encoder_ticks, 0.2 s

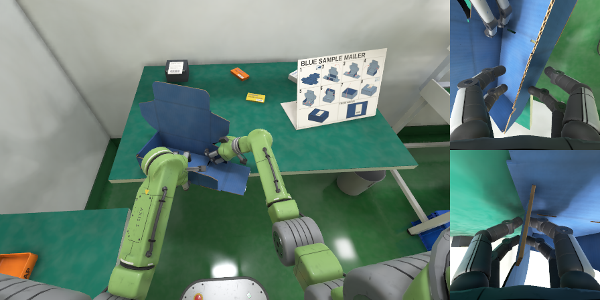R joints -7 0 42 54 64 -82 -128, 615 27 37, 35 66 -66, -89 45 -2, 2, tips 18 -11 144, 18 7 142, -18 5 142, -18 -13 144. L joints -13 -46 81 75 25 -98 40, 498 122 87, 48 -2 -88, -87 4 -48, 64, tips 18 40 147, 18 -40 146, -18 -40 147, -18 14 142. Torso joints 685. Base. Camera 107 -4 724, 60 -3 -80, -5 -100 0
1963,2053,2525,2667,2780,1115,593,2,18,-11,144,18,7,142,-18,5,142,-18,-13,144,1897,1522,2970,2903,2329,936,2501,64,18,40,147,18,-40,146,-18,-40,147,-18,14,142,685,0,0,2048

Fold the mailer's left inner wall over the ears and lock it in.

2022,2060,2526,2659,2825,1056,560,13,18,-16,146,18,14,146,-18,15,146,-18,-16,146,1892,1531,2970,2893,2322,936,2513,64,18,39,146,18,-40,147,-18,-40,147,-18,25,145,685,0,0,2048
